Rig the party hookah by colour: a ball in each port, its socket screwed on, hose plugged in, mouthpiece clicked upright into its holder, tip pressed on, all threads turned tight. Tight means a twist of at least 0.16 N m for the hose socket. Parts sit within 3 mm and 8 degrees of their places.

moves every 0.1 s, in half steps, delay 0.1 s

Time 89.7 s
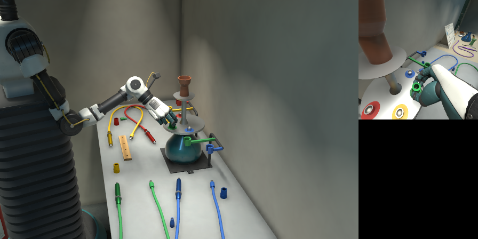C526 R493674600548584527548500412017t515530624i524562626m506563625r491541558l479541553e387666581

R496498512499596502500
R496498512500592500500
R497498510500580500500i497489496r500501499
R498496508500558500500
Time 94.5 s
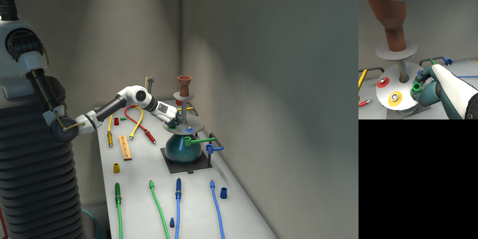C526 R493674600522583551592500461017t514530624i524561626m506564625r490540560l479540554e390660552

R492500507499592502500
R491500509499596502500t504521493r499501498l500501498
R493500510499596502500
R494500511499596502500
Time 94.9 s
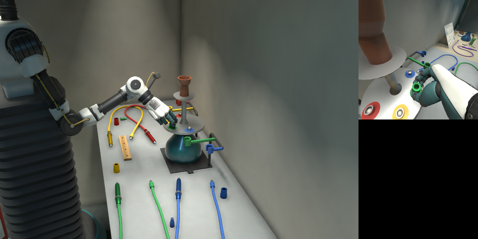C526 R493674600548583527548500412017t515530624i524561626m506563625r490541557l479541552e386666582

R494500512499596502500
R495498513499592502500r500502499l500501499
R496498512499578502500
R497496510499558502500
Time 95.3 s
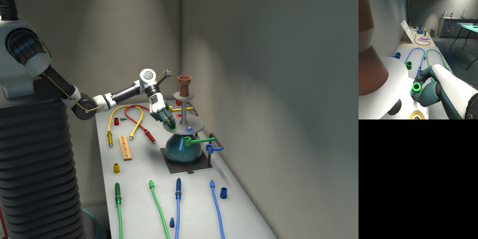C526 R493674601554583491483500401017t515530624i524561626m506563625r490542556l478542551e397658603

R497496505502530501500
hold
hold
R496498503500496500500t503518494i498489496m500491496
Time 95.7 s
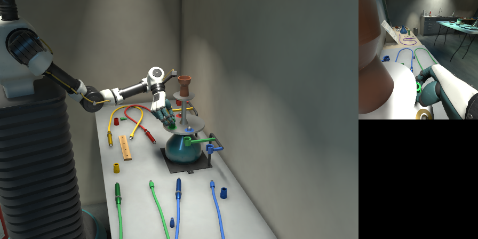C526 R493674601551584481465500406017t515530624i524561626m506563625r490543556l478542551e404651608

R496498503500490500500t501508498i499495498m500496498
R496498500502478501500t500499500i500501500m500501500
R496498498502462501500t499497500i500503500m500503500
R497498496500436500500t499495500i500504500m500505501
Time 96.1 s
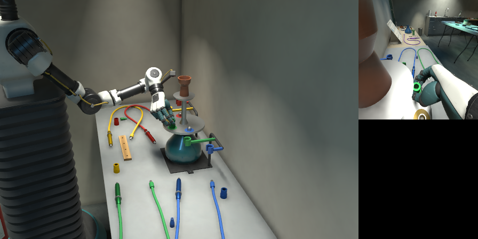C526 R492674601553584487475500403020t516529624i525563626m506564625r490543556l478542551e402653607

R499498493500410500500
R501498489500396500500t500498500
R502496488501394498500m500501500
R502494492501400498500i499503500m500499500r500498503l500499501
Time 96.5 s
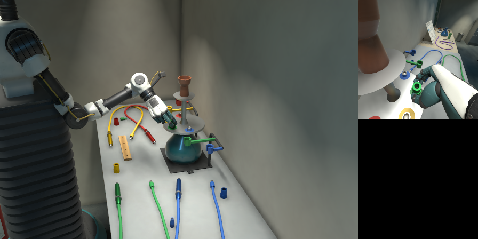C526 R493675600550584521538501408027t515525624i525566626m506568626r490543556l478542551e390664593

R505494496499406497500i499502500r500498506l501498505
R505494498498410499500t500501500m500499500r500499505l500498504
R503494499500414500500r500500503l501498506
R504496500502418501500r500500502
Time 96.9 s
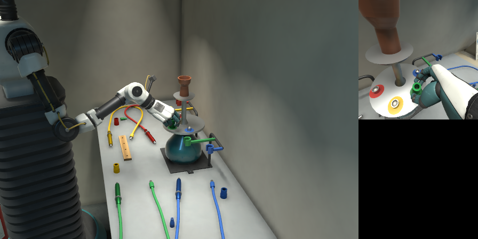C526 R493674600526584547588499452028t515525624i524568626m506568626r490541561l478540555e387664564

R505498498502420501500r500500502l501499504
R508496497502422501500r500500502
R509496500502424501500r500500502
R508496502500424500500r500500502
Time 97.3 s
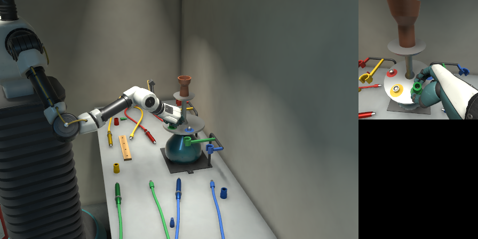C526 R493675600496584554600500508027t515526624i524568626m506568626r490541564l479539559e395652542

R508494502500424500500
R508494502500424500500r500500501
R506494505500428500500r500499501
R503494506500436500500
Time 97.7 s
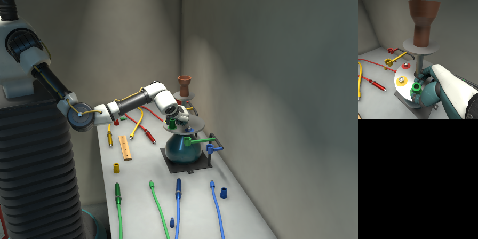C526 R494675600468584544581500559027t515526624i524568626m506568626r490541565l479539559e410643547

R499494506500460500500
hold
hold
hold
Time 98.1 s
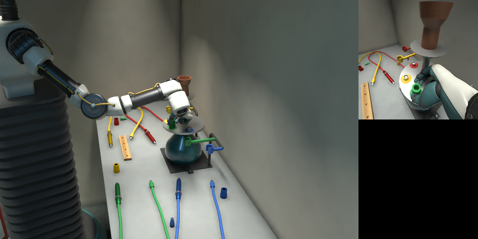C526 R494675601458584535565500576028t515525625i524568626m506568626r490540566l479539559e420638558

hold
R497496501t500502500i500497500m500498500
R497496501500504500500t500505500i500493500m500494500
R496496500500510500500t500505500
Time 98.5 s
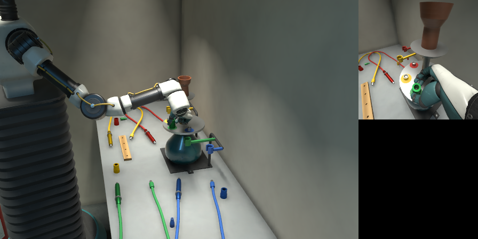C526 R494674600458584535565500576026t515526625i524567626m506567626r490540566l479539559e420638558

R496496500500518500500t500500499i500493500m500494500
R494496499500528500500t500500499i500493499m500499499
R493498496498548499500i500492499m500499499
R491498495498568499500t501508499i499497499m500496499
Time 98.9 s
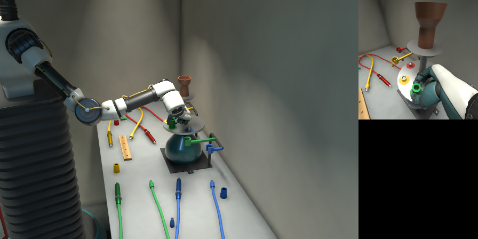C526 R494674600465584542577501564021t514526624i524560626m507563626r490540566l479539559e415641552

R488498496500576500500t502516497i498494498m499493498r500501498l500501498
R488498496501576498500t503523494i497491496m499489496r500500497l501500497
R489498499501576498500t503522493i497488495m499487494
R490498502500578500500t502520493r500500497l501500497
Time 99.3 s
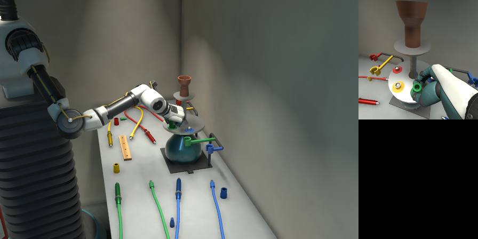C526 R493674600492584554599500516017t515530624i524560626m506563626r490540564l479539557e401647541

R490500502500578500500r500500497
R490498502500580500500l500500498
R489498503499582502500r500500497l500500498
R489498503499586502500
